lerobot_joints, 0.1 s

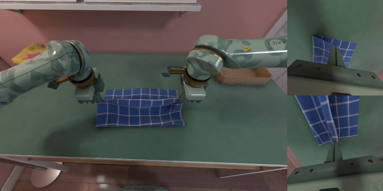R joints 112 41 -104 122 -124 94 -36, 453 -150 93, 15 0 -99, 99 0 15, 1. L joints 77 43 -65 123 118 -130 29, 456 176 85, 14 0 -99, 99 0 14, 2. Torso joints 251. Base. Head 0 52. Camera 180 0 459, 62 0 -79, 0 -100 0
{"right_j1.pos": 112.0, "right_j2.pos": 40.6, "right_j3.pos": -103.9, "right_j4.pos": 122.1, "right_j5.pos": -123.9, "right_j6.pos": 94.3, "right_j7.pos": -36.4, "right_grip.pos": 1, "left_j1.pos": 76.9, "left_j2.pos": 43.2, "left_j3.pos": -64.6, "left_j4.pos": 122.6, "left_j5.pos": 117.6, "left_j6.pos": -129.8, "left_j7.pos": 28.8, "left_grip.pos": 2, "t1.pos": 251.2, "forward.pos": 0.0, "left.pos": 0.0, "turn_left.pos": 0.0, "pan.pos": -0.1, "tilt.pos": 51.6}

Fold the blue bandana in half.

{"right_j1.pos": 112.0, "right_j2.pos": 40.7, "right_j3.pos": -103.9, "right_j4.pos": 122.1, "right_j5.pos": -123.9, "right_j6.pos": 94.3, "right_j7.pos": -36.3, "right_grip.pos": 0, "left_j1.pos": 77.0, "left_j2.pos": 43.2, "left_j3.pos": -64.7, "left_j4.pos": 122.7, "left_j5.pos": 117.7, "left_j6.pos": -129.8, "left_j7.pos": 28.8, "left_grip.pos": 0, "t1.pos": 251.3, "forward.pos": 2.9, "left.pos": 0.0, "turn_left.pos": 0.0, "pan.pos": -0.1, "tilt.pos": 51.6}
